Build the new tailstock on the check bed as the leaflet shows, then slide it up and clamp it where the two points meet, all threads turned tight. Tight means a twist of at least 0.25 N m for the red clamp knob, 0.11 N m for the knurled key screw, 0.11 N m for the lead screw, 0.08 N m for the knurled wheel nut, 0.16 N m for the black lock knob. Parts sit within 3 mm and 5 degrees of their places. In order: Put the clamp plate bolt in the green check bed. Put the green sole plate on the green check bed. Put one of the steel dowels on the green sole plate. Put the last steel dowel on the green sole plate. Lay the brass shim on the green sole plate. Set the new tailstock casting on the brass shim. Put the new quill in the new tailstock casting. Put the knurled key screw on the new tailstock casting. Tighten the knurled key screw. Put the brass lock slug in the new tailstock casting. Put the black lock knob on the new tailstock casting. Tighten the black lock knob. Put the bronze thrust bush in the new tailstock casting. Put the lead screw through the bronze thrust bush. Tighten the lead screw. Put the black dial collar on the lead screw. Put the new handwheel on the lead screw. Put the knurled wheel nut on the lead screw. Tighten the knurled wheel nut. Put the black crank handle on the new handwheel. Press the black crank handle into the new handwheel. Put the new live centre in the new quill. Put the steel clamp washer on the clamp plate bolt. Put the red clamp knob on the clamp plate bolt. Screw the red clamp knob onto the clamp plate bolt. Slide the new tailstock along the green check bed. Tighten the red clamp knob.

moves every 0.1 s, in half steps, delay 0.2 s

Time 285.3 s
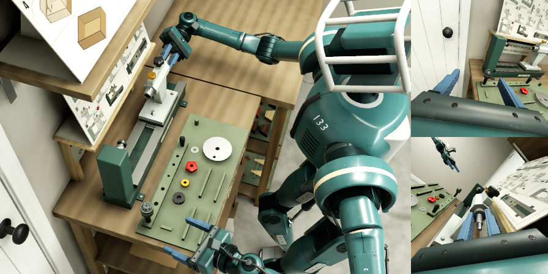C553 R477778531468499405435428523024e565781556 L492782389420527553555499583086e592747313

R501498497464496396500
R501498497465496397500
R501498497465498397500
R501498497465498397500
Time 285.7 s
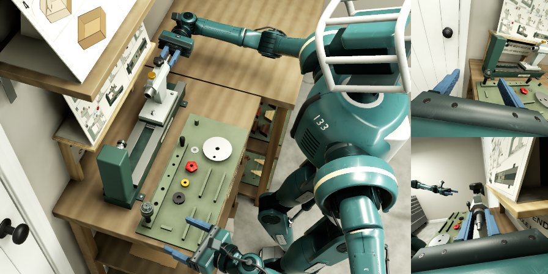C553 R477778531468499405405504532024e567778560 L492782389420527553555499583086e592747313

R501498497465496397500
R501498497465496397500
R501498497466498404500
R501498497478498440500
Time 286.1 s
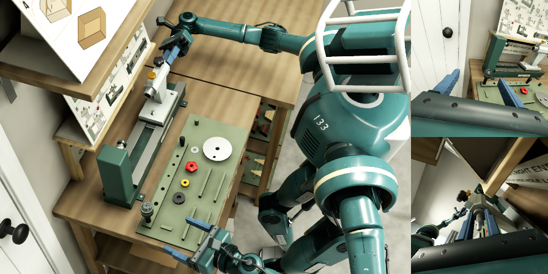C553 R477778531468499405439576520024e567774562 L492782389420527553555499583086e592747313

R501498497493498479500
hold
hold
R501498497514500546510e497502499
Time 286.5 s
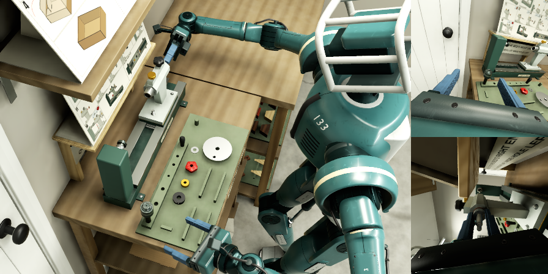C553 R478778531468500405471595509024e568772564 L492782389420527553555499583086e592747313

R501498497529500590508
R500500500535500603500
R500502500535500603500
R500502500536500604500
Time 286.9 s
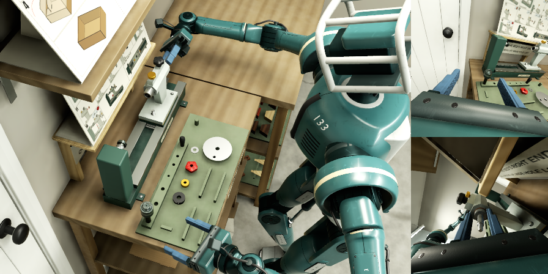C553 R478778531468499405434572521032e568773563 L492782389420527553555499583086e592747313

R500500500536502604500
R501500502535502603500
R500500500535500603500
R500500500535500603500e492510488
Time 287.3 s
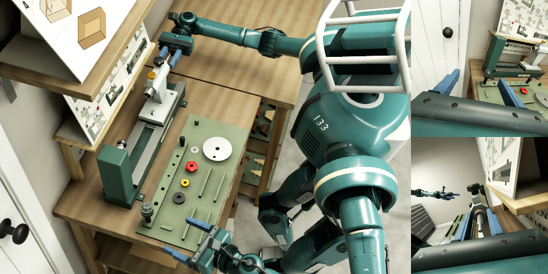C553 R478778531468499405405497532032e567777560 L492782389420527553555499583086e592747313

R498500501533500603500
R500500500534500605500
R500500500536502604500
R500500500535502603500
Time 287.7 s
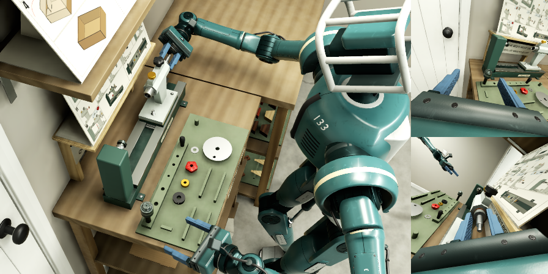C553 R478778531469499405439424521032e565780557 L492782389420527553555499583086e592747313

R500500500535500603500e496506491
R500500500535500603500
R500500500535502603500
R500500500535502603500
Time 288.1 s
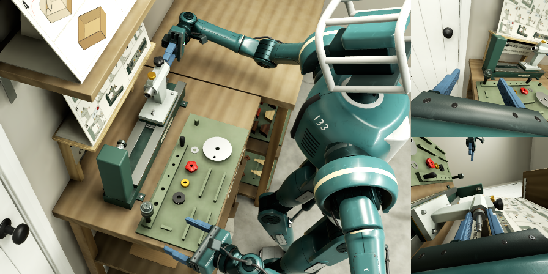C553 R478778531469499405513401497032e564783554 L492782389420527553555499583086e592747313

R500500500535502603500
R500500500536500604500
R500500500531500589485
R500500500505500515500
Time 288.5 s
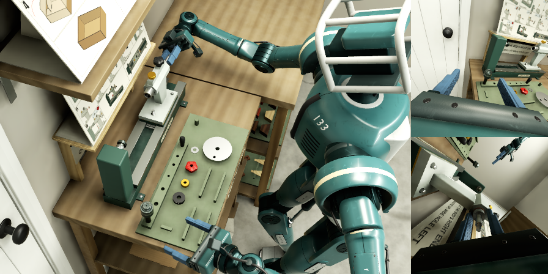C553 R478778531468499405579444474032e562785551 L492782389420527553555499583086e592747313

R500500500479500437500e508494512
R502498499467498403500
R502498499464498396500
R502498499464498396500
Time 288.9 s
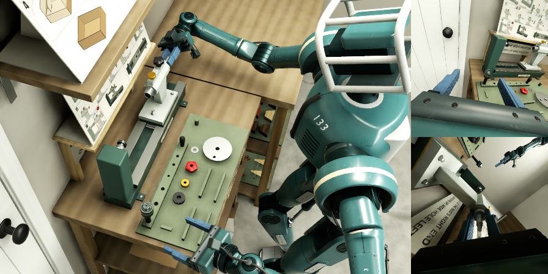C553 R478778531468499405575439475025e562785550 L492782389420527553555499583086e592747313

R502498499465498397490
R502498499465498397500
R502498499464498396500
R502498499464498396500e506486519
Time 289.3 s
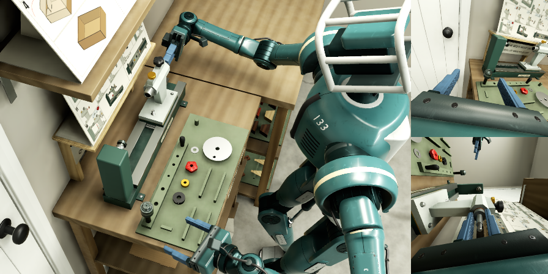C553 R478778531468499405507400499025e564783553 L492782389420527553555499583086e592747313

R501498497465498397500
R501498497465498397500
R501498497464498396500
R501498497465498397500
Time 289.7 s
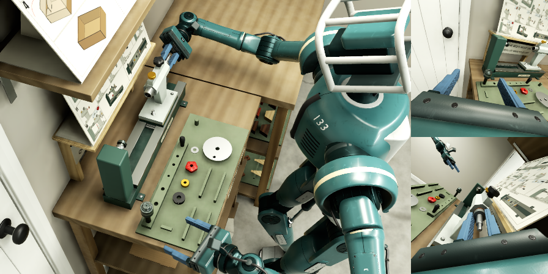C553 R477778531468499405435428523025e565781556 L492782389420527553555499583086e592747313

R501498497465496397500
R501498497465496397500e501480517
R501500497465498397500
R501500497464498396500
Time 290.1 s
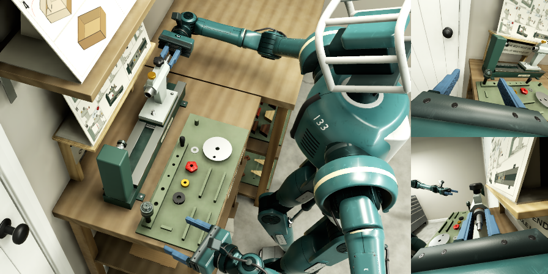C553 R477778531468499405405503532025e566778559 L492782389420527553555499583086e592747313

R501498497464496396500
R501498497465496397500
R501498497466498405500
R501500497480498441500
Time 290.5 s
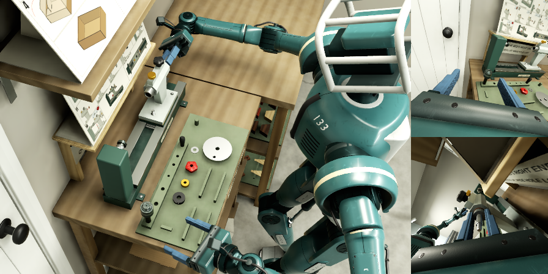C553 R477778531468499405439577520025e567775563 L492782389420527553555499583086e592747313

R501498497493498479500
hold
hold
R501498497512500543510
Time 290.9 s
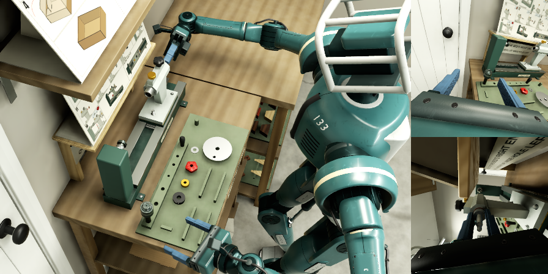C553 R477778531468499405471595509025e568773564 L492782389420527553555499583086e592747313

R501498497527500584508
R500500500532500595500e495510489
R501502502532500595500
R501502502532500595500
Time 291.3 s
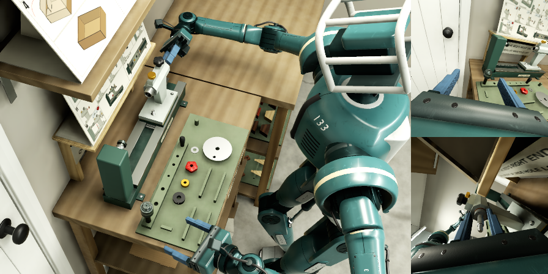C553 R478778531468499405436574520033e567774563 L492782389420527553555499583086e592747313

R500502500532502595500
R500500500532502595500
R500500500534502595500
R500500500534502595500
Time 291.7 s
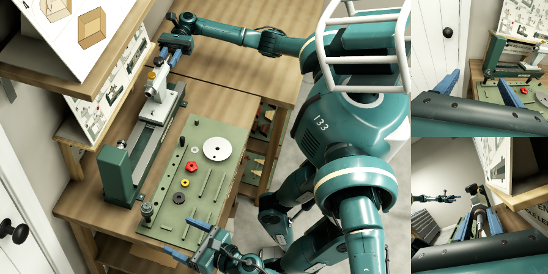C553 R478778531468499405405507531033e566777560 L492782389420527553555499583086e592747313

R500500500532500595500e493508490
R498500501532500595500
R498500501533500597500
R500500500533502597500
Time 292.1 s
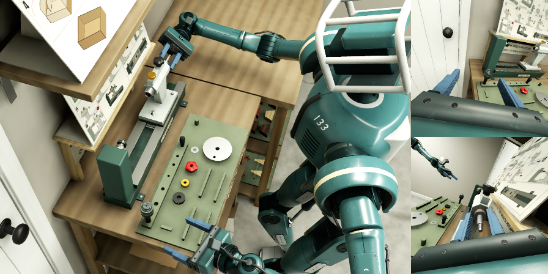C553 R478778531468499405428435525033e566780557 L492782389420527553555499583086e592747313

R500500500532502595500
R500500500534500595500
R500500500534500595500
R500500500532502595500e497506493
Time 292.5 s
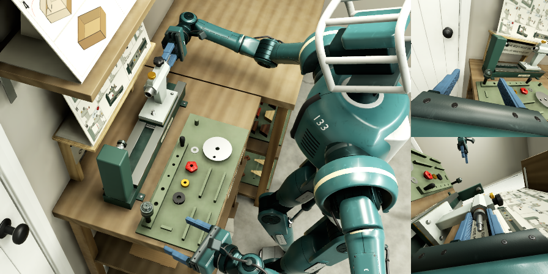C553 R478778531468499405492400504033e564782554 L492782389420527553555499583086e592747313

R500500500532502595500
R500500500532500595500
R500500500534500595500
R500500500534502595500
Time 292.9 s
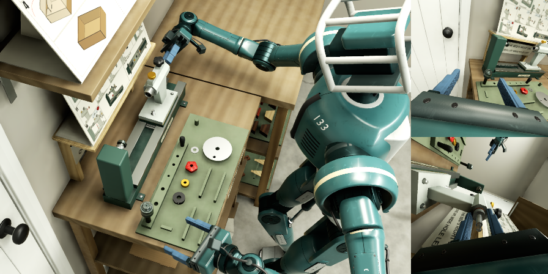C553 R478778531468499405560423481033e563784552 L492782389420527553555499583086e592747313

R500500500532502595500
R500500500532500595500
R500500500528500582485
R500498500505500515500
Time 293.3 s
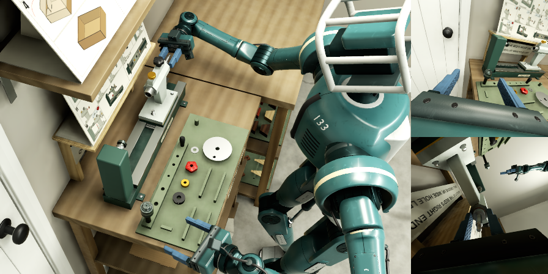C553 R478778531468499405594489469033e561786549 L492782389420527553555499583086e592747313

R499498498481500443500e508496512
R501498497471500410500
R502498499469498406500
R500500500467498407500
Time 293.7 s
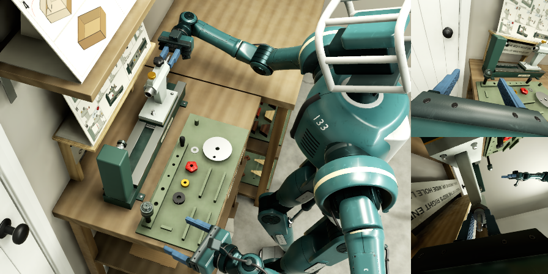C553 R478778531468499405594483469025e561785549 L492782389420527553555499583086e592747313

R502500499466498405490
R501498497468498405500
R501498497469498406500
R501498497467498407500
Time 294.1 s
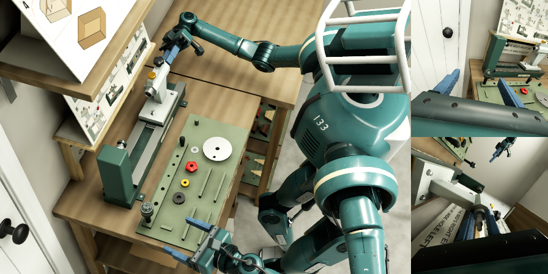C553 R477778531468499405557420482025e562784551 L492782389420527553555499583086e592747313

R501498497467498407500e507488516
R501498497466498405500
R501498497466498405500
R501498497467498407500
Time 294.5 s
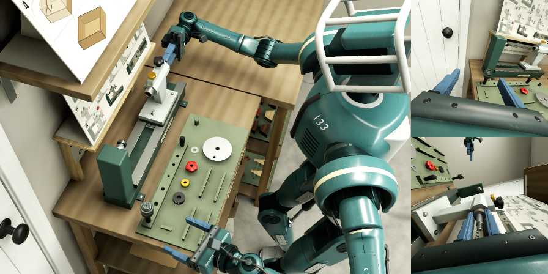C553 R477778531468499405489401504025e564782554 L492782389420527553555499583086e592747313

R501498497467498407500
R501498497469498406500
R501498497469498406500
R501498497467498407500
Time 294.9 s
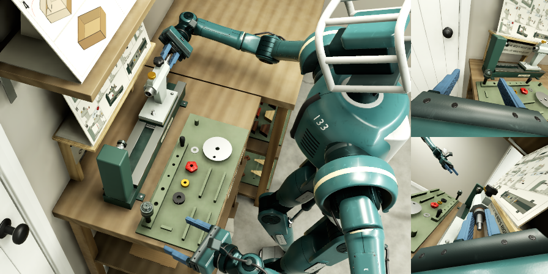C553 R478778531468499405427436525025e565780557 L492782389420527553555499583086e592747313

R501498497468498409500
R501498497473498420500
R501498497477498434500e501486513
R501498497480498441500
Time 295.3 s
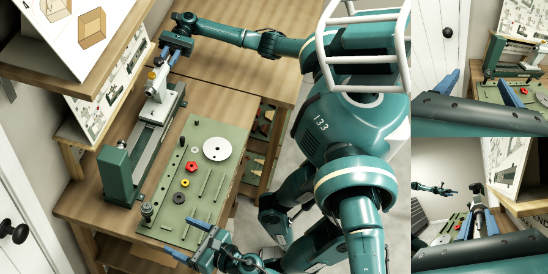C553 R478778531467499405405503532025e566778559 L492782389420527553555499583086e592747313

R501500497480498441500
R501502497479498439500
R503502497482498445500
R503502497488498464500
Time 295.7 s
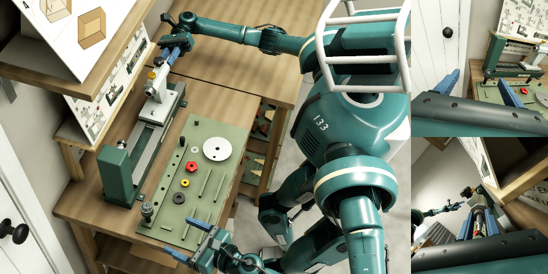C553 R477778531468499405417548528025e567776561 L492782389420527553555499583086e592747313

hold
hold
R501500497
R501498497499498503513
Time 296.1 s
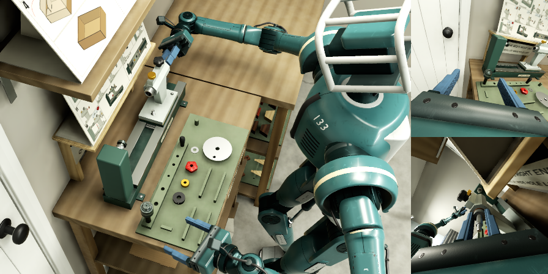C553 R477778531468499405429566523025e567775562 L492782389420527553555499583086e592747313

hold
hold
hold
R502502504
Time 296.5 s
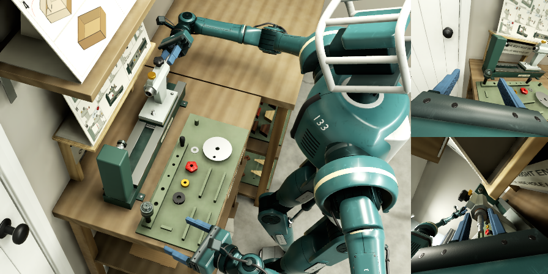C553 R478777531469498405428566523038e567775562 L492782389420527553555499583086e592747313

R504502514
R510500526
R513500538
R519506542503500501515
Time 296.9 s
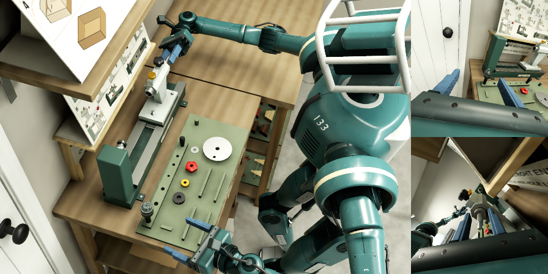C553 R478778533469498405428566522038e567775562 L492782389420527553555499583086e592747313

R533524525519498509500
R547546497539494518500
R550558460550492524500
R545560429555492526500e569486531
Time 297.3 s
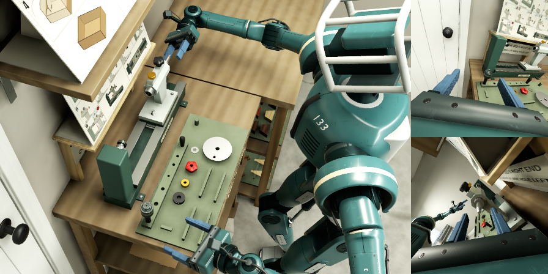C553 R484782539470507405425560528053e570773565 L492782389420527553555499583086e592747313

R535554412552490523500e550482524
R526546405547488521500
R518540402544486520500
R512536400543482518500
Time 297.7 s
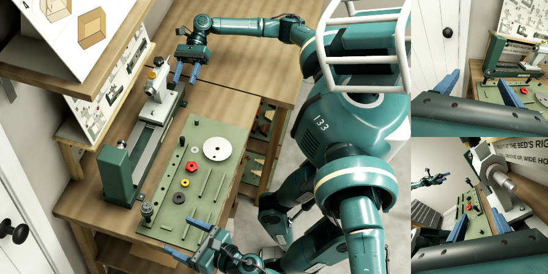C553 R493794523472538412414531540053e583770570 L492782389420527553555499583086e592747313

R508532400542482516500
R503530400541482514500
R499528400541480512500
R497526401541478512500
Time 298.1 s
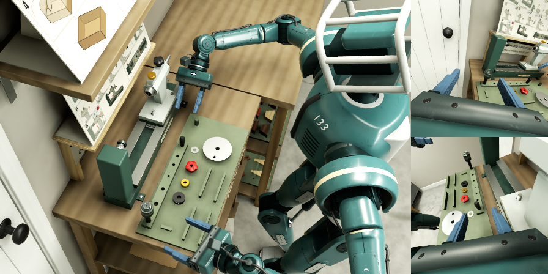C553 R496802501477562425406506534053e580770570 L492782389420527553555499583086e592747313

R493526402542474510500
R492526403543472507500
R490528404545470508500
R489528406544468506500
